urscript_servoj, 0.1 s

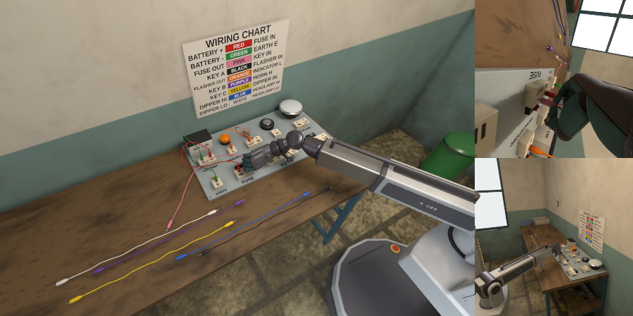R joints -35 91 177 54 -47 -132, 663 556 69, 70 47 -53, -56 83 0, 0, tips 18 37 104, 19 57 103, 6 33 80, -8 30 72, -17 31 63. Torso joints 479. Base. Camera 80 807 841, 61 -23 -76, -39 -92 -3
servoj([-0.6033, 1.5867, 0.177, 0.9364, -0.8286, -2.3095])
rq_move(255)
set_thumb([0.018, 0.037, 0.104])
set_index([0.019, 0.057, 0.103])
set_middle([0.006, 0.033, 0.080])
set_ring([-0.008, 0.030, 0.072])
set_little([-0.017, 0.031, 0.063])
set_torso([0.479])
set_base([0.000, 0.000, 0.0000])

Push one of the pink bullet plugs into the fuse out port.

servoj([-0.6032, 1.5857, 0.177, 0.9372, -0.8282, -2.3110])
set_thumb([0.019, 0.048, 0.098])
set_index([0.022, 0.046, 0.096])
set_middle([0.006, 0.032, 0.076])
set_ring([-0.008, 0.029, 0.068])
set_little([-0.016, 0.030, 0.060])
